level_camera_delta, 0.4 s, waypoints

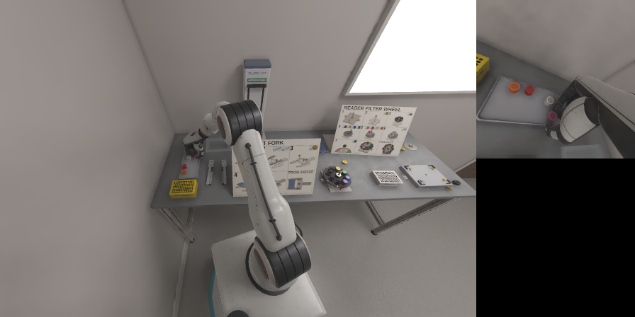R -263 741 666, 0 100 0, -95 0 31, 19, tips 21 37 177, 21 93 178, 9 62 105, -14 57 94, -30 55 84. Base. Camera 767, 0 76 65, 100 0 0

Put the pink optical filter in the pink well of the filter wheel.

R501500500500500500496t500500500i501491500m500500499r500500500l500500499 B500500500
